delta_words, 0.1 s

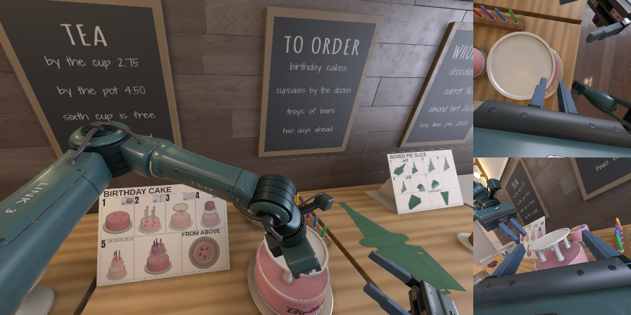R 307 376 220, -68 -17 71, 68 20 70, 110. L 143 343 225, 42 90 13, 12 9 -99, 22. Base. Camera 575, 0 40 92, 100 0 0

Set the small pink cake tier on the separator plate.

R right 0 tipaway 0 L right 0 tipaway 0 B501497505
